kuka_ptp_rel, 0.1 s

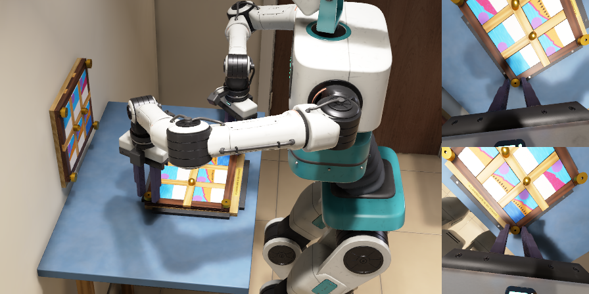R joints 66 37 -87 133 -112 94 53, 282 -113 44, 0 0 -100, 67 -75 0, 34. L joints 93 26 -110 90 -87 71 -51, 482 117 45, 0 0 -100, -91 42 0, 34. Torso joints 307. Base. Camera 174 1424 1207, 8 -79 -60, -99 -11 1

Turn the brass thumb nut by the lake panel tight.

R: PTP_REL {A1 2.18, A2 0.04, A3 -2.22, A4 0.06, A5 0.60, A6 -1.66, A7 -12.05}
L: PTP_REL {A1 0.10, A2 -0.05, A3 -0.15, A4 -0.01, A5 0.13, A6 -0.11, A7 12.74}
